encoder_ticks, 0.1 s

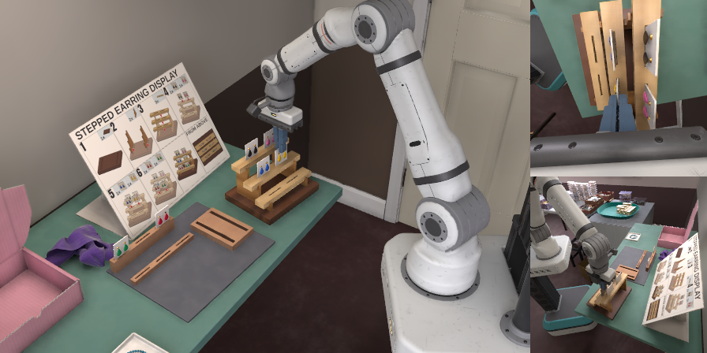R joints 48 30 102 0 50 -98, 408 -391 140, -2 2 -100, 77 -64 -3, 2. Torso joints 482. Base. Camera 387 1021 1111, 4 -80 -60, -100 -4 -1
2597,2384,3211,2046,2619,929,2,482,0,0,2048

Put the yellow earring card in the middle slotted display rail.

2598,2386,3214,2045,2615,928,0,482,0,0,2048
